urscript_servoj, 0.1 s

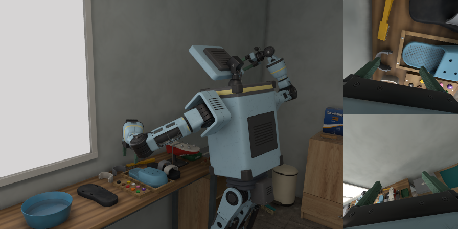R joints 37 91 40 106 -71 91 33, 329 -466 1446, 82 29 -49, 10 -92 -38, 110. L joints 57 49 -45 91 -121 92 -58, 501 365 912, 10 1 -99, -99 -5 -10, 105. Torso joints 500. Base. Camera -888 1270 1544, 73 -65 -22, -66 -75 1
servoj([0.6405, 1.5851, 0.6982, 1.8466, -1.2441, 1.5818, 0.5792]) # right
rq_move(0) # right
servoj([0.9940, 0.8600, -0.7939, 1.5961, -2.1034, 1.6135, -1.0153]) # left
rq_move(11) # left
set_torso([0.500])
set_base([0.000, 0.000, 0.0000])

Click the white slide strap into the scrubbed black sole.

servoj([0.6395, 1.5864, 0.6972, 1.8463, -1.2442, 1.5803, 0.5791]) # right
servoj([1.0137, 0.9201, -0.8362, 1.5807, -2.1501, 1.7033, -0.9921]) # left
